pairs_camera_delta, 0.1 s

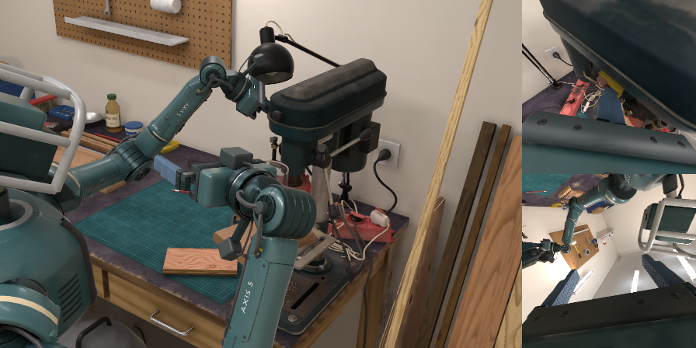R -93 -19 918, -59 -32 75, -80 9 -59, 110. L 56 -137 1518, 81 48 34, 1 57 -82, 0. Camera 1008, 3 -89 -45

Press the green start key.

R: position x=+1 y=+1 z=-1 rotation rx=+0.0 ry=+0.0 rz=+0.1 | L: position x=-11 y=-3 z=+2 rotation rx=-0.1 ry=+0.4 rz=-0.1
